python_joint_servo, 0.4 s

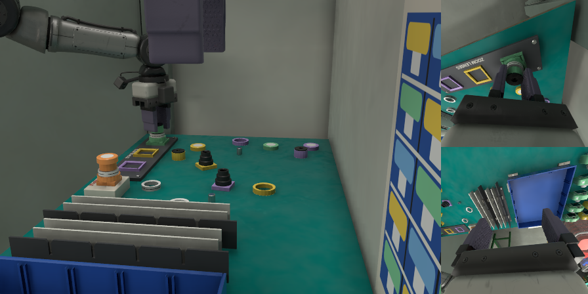R joints 28 46 -50 121 50 -98 57, 385 -229 280, 0 0 -100, 0 -100 0, 94. L joints -28 -4 31 105 11 -79 119, 156 390 53, 1 0 -100, 50 87 0, 29. Torso joints 605. Base. Camera 467 -595 302, -15 95 -29, 99 16 -1
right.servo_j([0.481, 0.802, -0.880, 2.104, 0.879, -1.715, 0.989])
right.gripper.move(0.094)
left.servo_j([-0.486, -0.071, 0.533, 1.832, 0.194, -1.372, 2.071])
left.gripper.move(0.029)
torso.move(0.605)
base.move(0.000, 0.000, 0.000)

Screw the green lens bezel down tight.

right.servo_j([0.482, 0.803, -0.879, 2.104, 0.881, -1.716, 0.988])
left.servo_j([-0.592, 0.188, 0.278, 1.828, 0.320, -1.295, 1.567])
left.gripper.move(0.023)
